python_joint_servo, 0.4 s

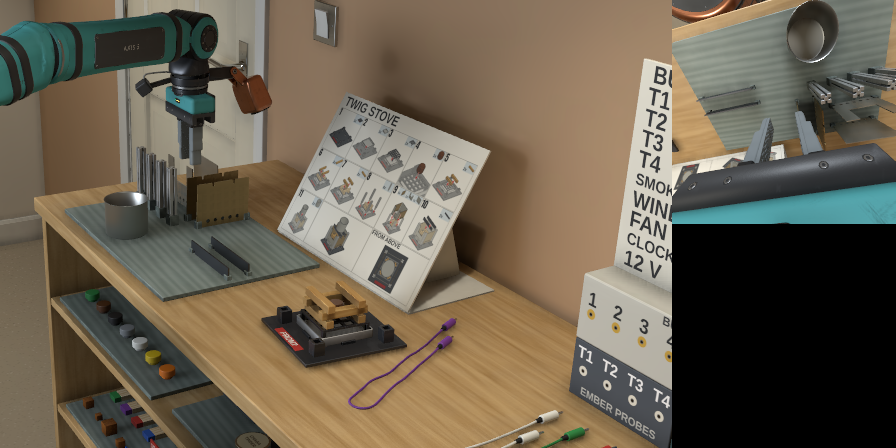R joints -7 4 90 0 86 26, 694 82 169, -1 -1 -100, 32 95 -1, 32. Base. Camera -669 -1296 795, 74 56 -36, 62 -79 4
arm.servo_j([-0.131, 0.071, 1.572, -0.006, 1.503, 0.454])
arm.gripper.move(0.032)
base.move(0.000, 0.000, 0.000)

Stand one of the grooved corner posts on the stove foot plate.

arm.servo_j([-0.225, 0.112, 1.550, -0.003, 1.476, 0.554])
